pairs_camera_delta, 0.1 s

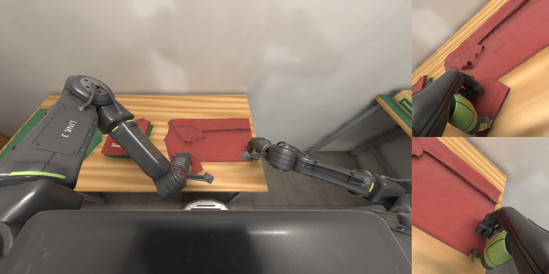R 209 78 626, -1 53 85, -1 -85 53, 33, tips 15 23 124, 21 71 125, 4 71 125, -13 71 122, -28 73 109. L -76 137 593, 1 53 85, 0 85 -53, 44, tips 15 -18 124, 21 -76 125, 4 -77 125, -13 -76 122, -27 -78 109. Base. Head 0 58. Camera 597, 0 -53 -85

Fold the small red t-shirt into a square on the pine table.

R: position x=+0 y=+0 z=+1 grip=+1 thumb thumb_x=+0 thumb_y=+0 thumb_z=+0 index index_x=+0 index_y=+0 index_z=+0 middle middle_x=+0 middle_y=+1 middle_z=+0 ring ring_x=+0 ring_y=+0 ring_z=+0 little little_x=+0 little_y=+0 little_z=+0 | L: position x=+0 y=+0 z=+2 grip=+1 thumb thumb_x=+0 thumb_y=+0 thumb_z=+0 index index_x=+0 index_y=+0 index_z=+0 middle middle_x=+0 middle_y=+0 middle_z=+0 ring ring_x=+0 ring_y=+0 ring_z=+0 little little_x=+0 little_y=+0 little_z=+0 | base forward=+0 left=+0 turn_left=+0.0
